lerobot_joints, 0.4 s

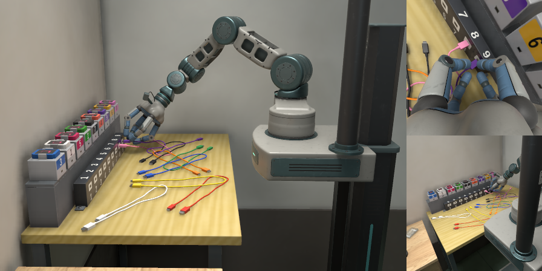R joints 97 -69 53 89 -40 9 59, 595 -217 57, 60 40 -69, 40 -90 -17, 24, tips 0 -22 157, 21 0 157, 0 21 157, -22 0 157. Torso joints 589. Base. Camera 267 1257 479, 4 -96 -27, -100 -5 0
{"j1.pos": 96.7, "j2.pos": -68.7, "j3.pos": 53.1, "j4.pos": 89.1, "j5.pos": -40.0, "j6.pos": 8.9, "j7.pos": 58.9, "grip.pos": 15, "thumb_x.pos": 0.0, "thumb_y.pos": -22.3, "thumb_z.pos": 157.3, "index_x.pos": 20.7, "index_y.pos": 0.0, "index_z.pos": 157.1, "middle_x.pos": 0.0, "middle_y.pos": 20.9, "middle_z.pos": 157.2, "ring_x.pos": -21.8, "ring_y.pos": 0.0, "ring_z.pos": 157.4, "t1.pos": 588.7, "forward.pos": 0.0, "left.pos": 0.0, "turn_left.pos": 0.0}

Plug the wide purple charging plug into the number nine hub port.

{"j1.pos": 101.0, "j2.pos": -79.9, "j3.pos": 47.9, "j4.pos": 94.2, "j5.pos": -28.3, "j6.pos": 3.8, "j7.pos": 49.1, "grip.pos": 15, "thumb_x.pos": 0.0, "thumb_y.pos": -22.2, "thumb_z.pos": 157.4, "index_x.pos": 21.6, "index_y.pos": 0.0, "index_z.pos": 157.2, "middle_x.pos": 0.0, "middle_y.pos": 21.8, "middle_z.pos": 157.3, "ring_x.pos": -21.9, "ring_y.pos": 0.0, "ring_z.pos": 157.7, "t1.pos": 588.3, "forward.pos": -0.1, "left.pos": 0.0, "turn_left.pos": 0.0}
